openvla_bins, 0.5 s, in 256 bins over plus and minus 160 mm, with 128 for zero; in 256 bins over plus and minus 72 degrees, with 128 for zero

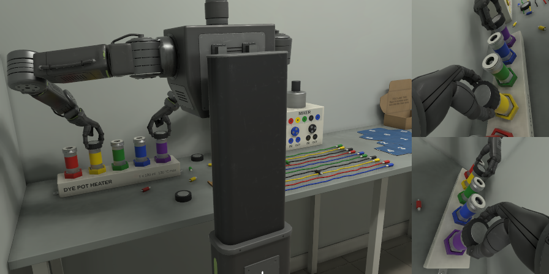R -185 -14 1396, 5 96 26, -100 5 2, 52, tips 11 7 104, 20 71 105, 6 72 105, -8 35 47, -18 35 43. L -430 24 1303, 5 96 26, -48 25 -84, 52, tips 13 -7 105, 20 -72 106, 4 -72 105, -9 -35 48, -18 -35 43. Base. Camera 528, -4 -96 -27

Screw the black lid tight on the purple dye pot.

128 128 127 129 152 135 119 128 128 128 128 128 128 128 128 128 128 128 128 128 128 128 127 128 127 128 139 132 118 128 128 128 128 128 128 128 128 128 128 128 128 128 128 128 128 128 128
